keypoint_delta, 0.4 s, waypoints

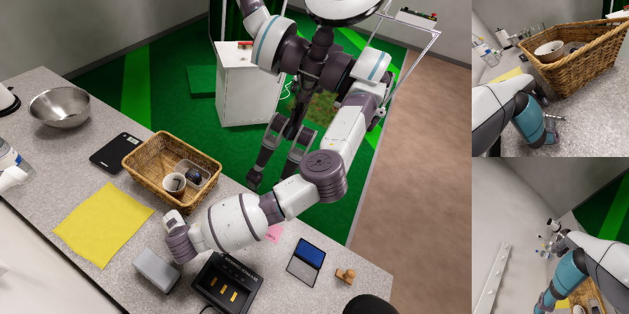R -123 209 780, -48 30 -82, -73 38 56, 119, tips 21 -14 152, 30 130 154, 6 130 155. L -118 904 345, 15 98 14, 71 -1 -70, 18, tips 24 -31 133, 26 -85 135, 8 -54 93. Camera 916, 8 78 62, 99 -10 0

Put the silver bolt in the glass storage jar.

R500500500500500499500500499t500500500 L501518501501500495495500501t500500500i500500500m500500500
